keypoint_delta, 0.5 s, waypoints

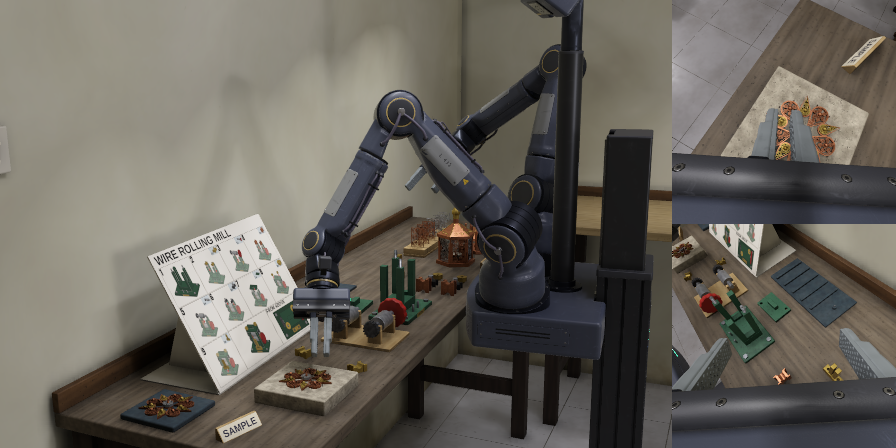R 224 393 2169, -66 61 -45, -50 9 86, 110. L -43 580 1479, -3 73 -68, -100 -2 2, 12. Camera 670, 0 22 98, 100 2 0

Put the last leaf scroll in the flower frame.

R500500501500501500500501500 L500480506461500501541502499
